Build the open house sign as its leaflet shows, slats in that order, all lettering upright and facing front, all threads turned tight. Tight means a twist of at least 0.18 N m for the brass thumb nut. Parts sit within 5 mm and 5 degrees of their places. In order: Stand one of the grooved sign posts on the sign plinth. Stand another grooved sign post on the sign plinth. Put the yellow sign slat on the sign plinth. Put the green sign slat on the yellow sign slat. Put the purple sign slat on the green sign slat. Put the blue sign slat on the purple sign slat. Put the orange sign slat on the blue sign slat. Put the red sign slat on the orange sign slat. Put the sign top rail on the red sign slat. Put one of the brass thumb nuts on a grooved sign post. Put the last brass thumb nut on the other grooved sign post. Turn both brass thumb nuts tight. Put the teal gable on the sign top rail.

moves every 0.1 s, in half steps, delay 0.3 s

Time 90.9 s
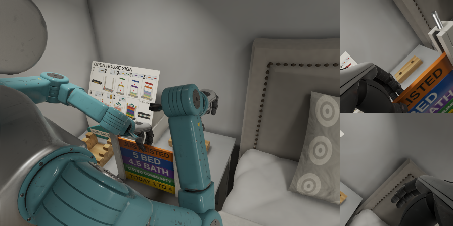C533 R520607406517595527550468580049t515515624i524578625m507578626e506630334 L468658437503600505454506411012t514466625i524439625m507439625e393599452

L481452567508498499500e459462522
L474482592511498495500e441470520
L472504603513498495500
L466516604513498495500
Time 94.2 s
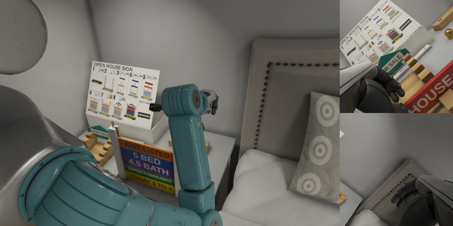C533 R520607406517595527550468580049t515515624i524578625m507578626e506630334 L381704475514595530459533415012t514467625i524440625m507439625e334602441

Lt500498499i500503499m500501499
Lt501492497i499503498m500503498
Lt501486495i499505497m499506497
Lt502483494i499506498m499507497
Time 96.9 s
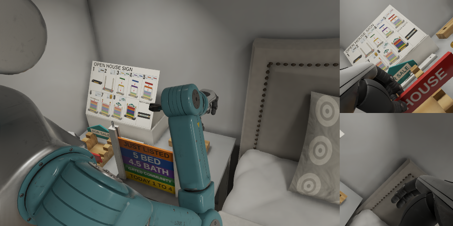C533 R519607406517595527550468580049t515515624i524578625m507578626e506630334 L386687475514595530459533415004t515462624i524443625m506443625e327592440

L591434509
L592432511
L591432509
L593432509
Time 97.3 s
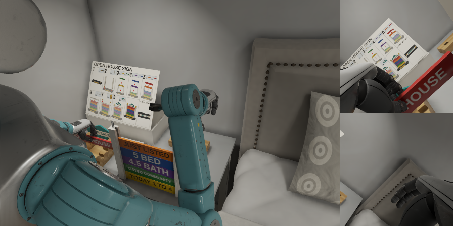C533 R520607406517595527550468580049t515515624i524578625m507578626e506630334 L408671477514595529459532415004t515462624i524443625m506443625e333590445

L593432509e561496531
L593432509e568492532
L591432509e571490529
L590434508
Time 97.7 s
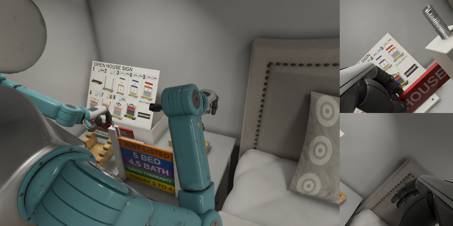C533 R520607406517595527550468580049t515515624i524578625m507578626e506630334 L425659479514595529459532415004t515462624i524443625m506443625e340590449

L590432503
L588432487498500501500
L582434468e580482514
L566442441496500502500e576482509
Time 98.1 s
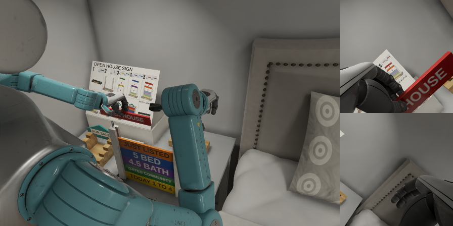C533 R520607406517595527550468580049t515515624i524578625m507578626e506630334 L447643480514595529459532415004t515462624i524443625m506443625e359588456

L550452418496500502500e569490503
L534462401496500502500e566498498
L525468394494500502500e569498495
L519472392494500502500e572498491
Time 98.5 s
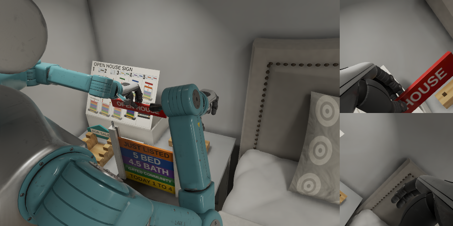C533 R520607406517595527550468580049t515515624i524578625m507578626e506630334 L461631469513595527459530414004t515462624i524443625m506443625e375585458

L518476395494500502500
L515490411
L512506432496500502500
L506508463
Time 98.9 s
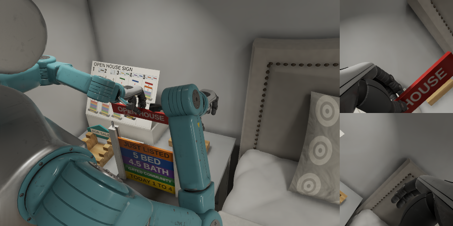C533 R520607406517595527550468580049t515515624i524578625m507578626e506630334 L466624446512597524458526413004t515462624i524443625m506443625e390585456

L503504486
L499502498499500503500i498507497
hold
hold
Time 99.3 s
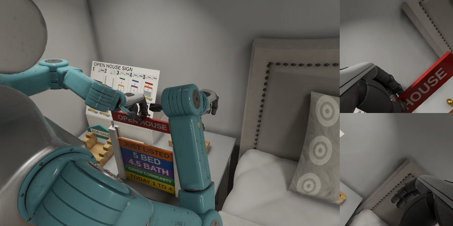C533 R520607406517595527550468580049t515515624i524578625m507578626e506630334 L467625437511597522458525412004t515462624i524443625m506443625e397587454

L501514502
L501530502498500501500
L501540502e495514498
L500538500498500501500e497514497
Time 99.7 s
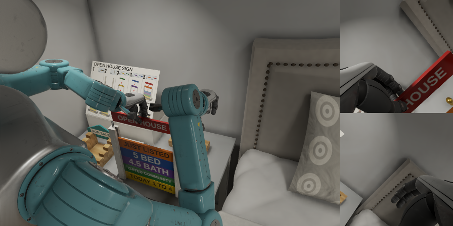C533 R520607406517595527550468580049t515515624i524578625m507578626e506630334 L467626437510597522458524412003t515462624i523444625m506444625e398588454

L498532501498500501500e495512498
L498526501
L500514500
hold
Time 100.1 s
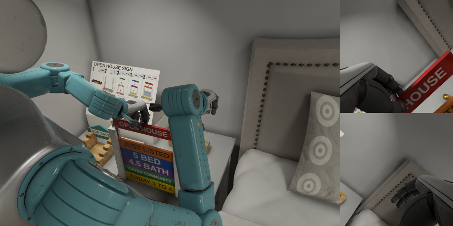C533 R520607406517595527550468580049t515515624i524578625m507578626e506630334 L467634437509597520458522412003t515462624i523444625m506444625e397590453

hold
hold
hold
hold
L501498502
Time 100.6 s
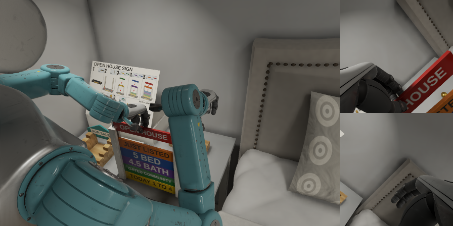C533 R520607406517595527550468580049t515515624i524578625m507578626e506630334 L467636437509598520458522412003t515462624i523444625m506444625e396592453

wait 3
L500530500
L500558500
L500556500
L500532500t501489496i499505498m500505498
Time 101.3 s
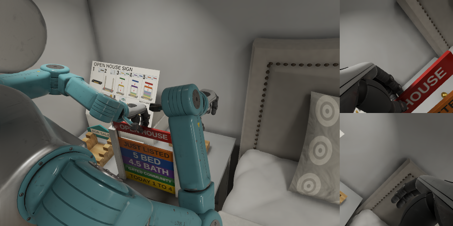C533 R520607406517595527550468580049t515515624i524578625m507578626e506630334 L467636437509597520458522412003t515462624i523444625m506444625e396593453

L499514498t500496499i500502500m500502500
L500504500t500501500i500499500m500499500
L500502500t500501500i500499500m500499500
Lt500502500i500498500m500498500
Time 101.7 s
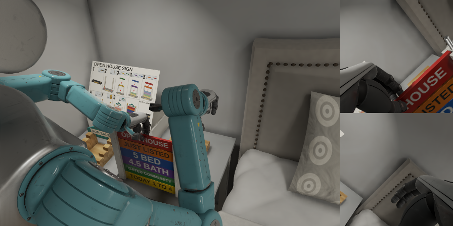C533 R520607406517595527550468580049t515515624i524578625m507578626e506630334 L467646437509598520458522412004t515462624i523444625m506444625e395597451

Lt500502500i500498500m500497500
Lt500502500i500497500
Lt500503500i500498500
Li500499500
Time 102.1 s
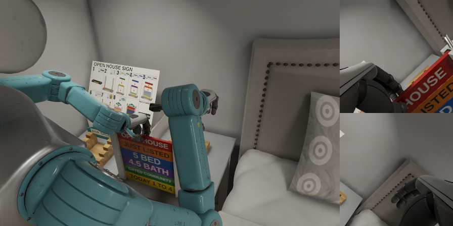C533 R520607406517595527550468580049t515515624i524578625m507578626e506630334 L467646437509598520458522412008t515464625i524441625m506441626e395598451

Lt501501500
hold
hold
R538496482502492499500 L497456503500502500500t500505500i500495500m500495500e500470511
R574490464502484499500 L491412510502508504500t500509500i500491500m500491500e490444524
